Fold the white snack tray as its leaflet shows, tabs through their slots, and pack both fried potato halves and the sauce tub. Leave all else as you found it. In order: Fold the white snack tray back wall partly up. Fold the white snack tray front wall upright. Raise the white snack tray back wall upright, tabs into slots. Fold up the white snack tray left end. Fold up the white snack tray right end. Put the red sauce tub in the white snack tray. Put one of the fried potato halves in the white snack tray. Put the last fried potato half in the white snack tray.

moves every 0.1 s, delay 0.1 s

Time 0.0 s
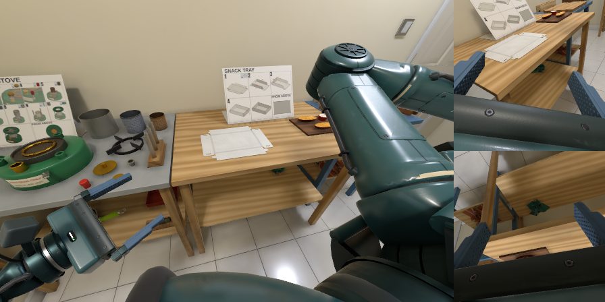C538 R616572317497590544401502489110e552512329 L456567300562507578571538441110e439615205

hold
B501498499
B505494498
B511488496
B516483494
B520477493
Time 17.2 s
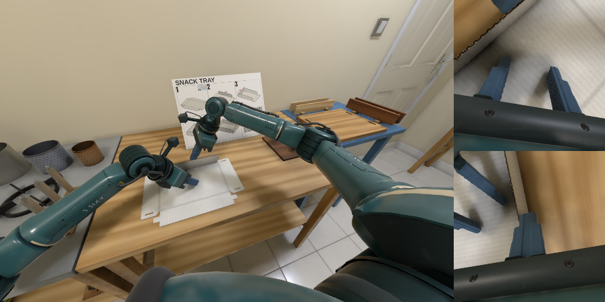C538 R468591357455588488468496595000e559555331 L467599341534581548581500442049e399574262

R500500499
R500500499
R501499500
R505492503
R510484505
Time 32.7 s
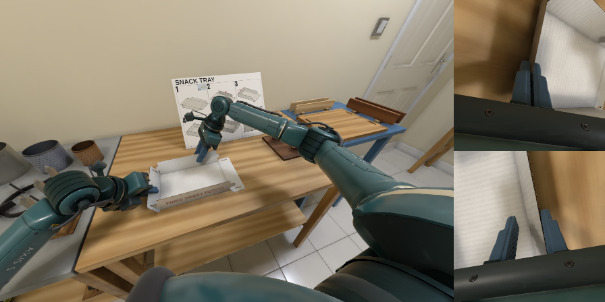C538 R473591360455588485468499595027e560555331 L442596326522577559583453531001e389583238

R501514496
R499518502
R498512504
hold
R500500500
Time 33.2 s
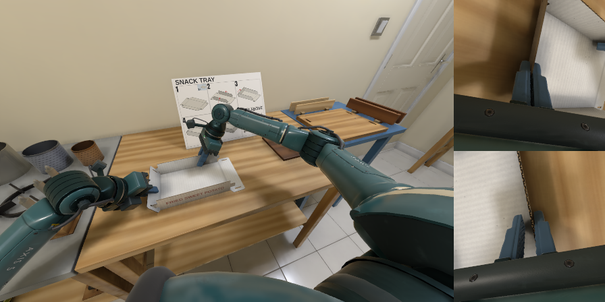C538 R473597359455588484468501595014e562557330 L442596326522577559583453531001e389583237

R500500500501500500486
hold
hold
hold
hold
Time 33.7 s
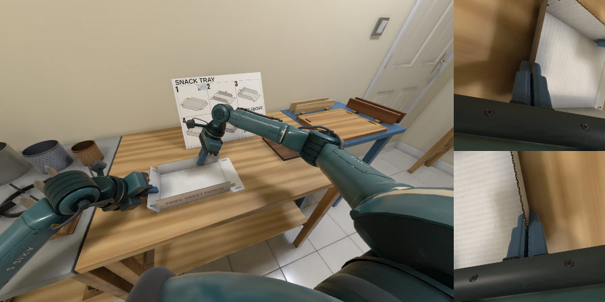C538 R473597359455588485468500595001e562557330 L442596326522577559583453531001e389583237

hold
L500500501499499505500
L501501501497499509500
L502501502496499512500
L502502502496500512500
L502502502496500512500
L502502501496499512500
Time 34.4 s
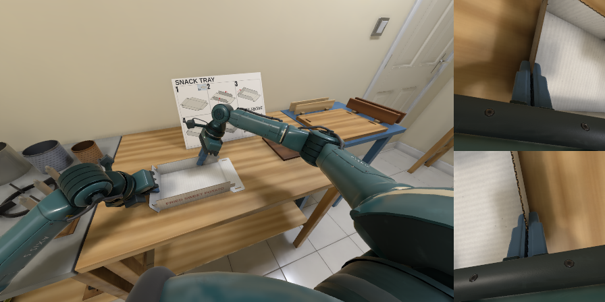C538 R473597359455588485468500595001e562557330 L443595326510583555589468532001e391581245

L502502501495499512500
L502503501495499511500
L502503501496500511500e507488519
L502503501495500511500e504482520
L502503501495499512500e502478520
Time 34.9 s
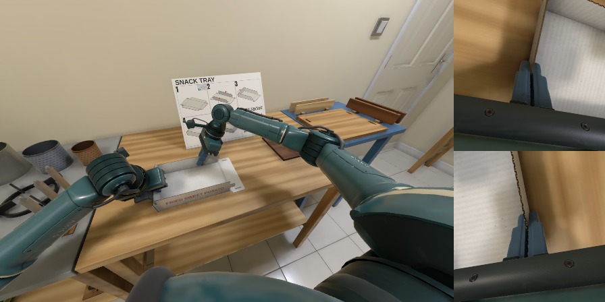C538 R473597359455588485468499595001e562557330 L444595326492587549593489534001e395577255

L502503501496499511500e504479519
L501503501497500506500
L500503501498500502500
hold
hold
R499500499499500500524
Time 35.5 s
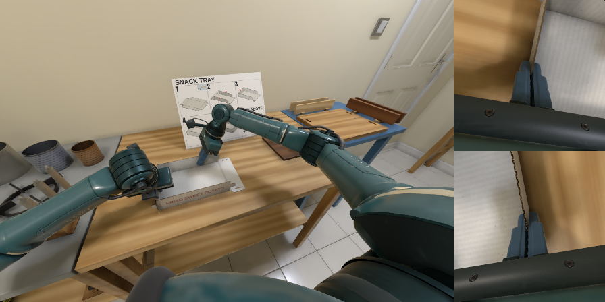C538 R473597359455588485468499595001e562557330 L445595327481587545594503534002e395569261

hold
hold
hold
hold
hold
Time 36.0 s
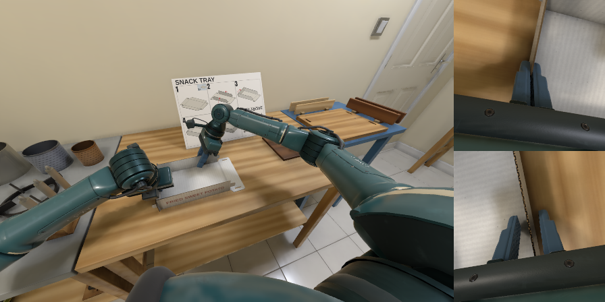C538 R473597359455588485468500595025e562557330 L445595327481587545594503534001e395569261

R501494501500502499504
R502483502499506498500
R504473502499510496506
R506467502498513495500
R509472501498515494495
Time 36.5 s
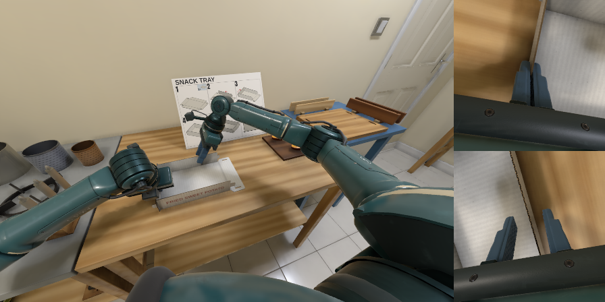C538 R474589359458590488478502598035e562554331 L445595327481587545594503534001e395569261

R514486500498517494500
R519498498497518493493
R521502498497518493500
R521503497497517493496e516494497
R522503497498517494500
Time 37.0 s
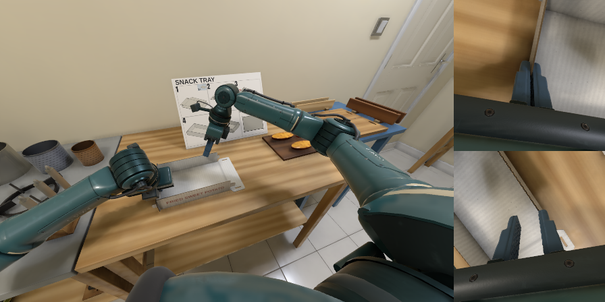C538 R483584359466594496510507599022e567549331 L445595327481587545594503534001e395569261

R522503497498517494495
R522503496497517493500
R522503496497517493495
R522503497497517493500
R522503497497518493497
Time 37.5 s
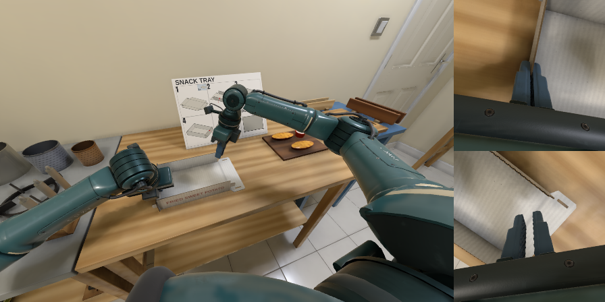C538 R494585357477597502542508590011e575547329 L445595327481587545594503534001e395569261

R522503496497518494500
R522503496498517494494
R521505496498517493500
R518507496498517494500
R518510496499518495500
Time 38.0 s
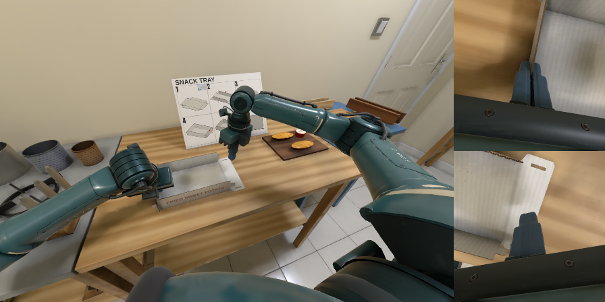C538 R506587354489599503569505572000e580546327 L445595327481587545594503534001e395569261

R516514496501518496500
R514517497502518496500e508502496
R510520497501516496500e506502497
R508521498500513496500
R505520499497509496500
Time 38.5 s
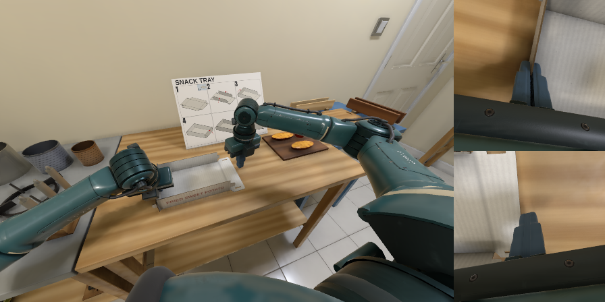C538 R513596353498600506588499547000e584547325 L445595327481587545594503534001e395569261

R502519500493504496500
R500514500493501497500
hold
hold
R496505499
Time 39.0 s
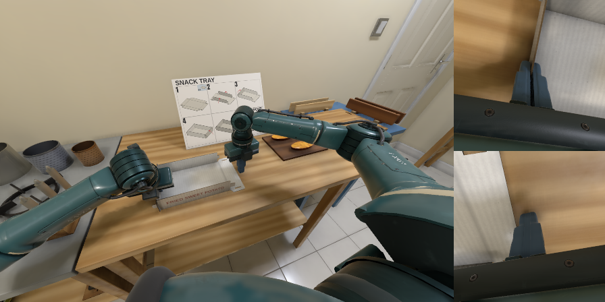C538 R514601353503600499591497542000e582550326 L445595327481587545594503534001e395569262

R494504498
R492504497499500500500
R491503497
R492502497
R495501498500499501500
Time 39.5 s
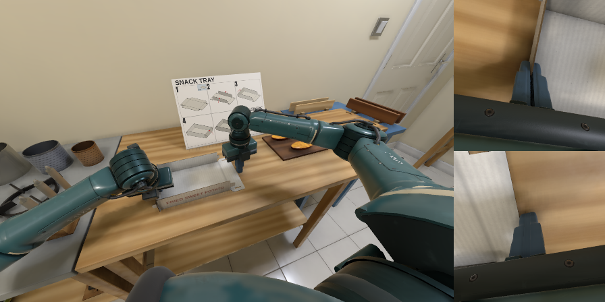C538 R512601352504600499591496541000e580550327 L445595327481587545594503534001e395569262

R497500499504499503500
R497499499508499505500
R498498499513499507500
R498497499516499508500
R497495499517500509500
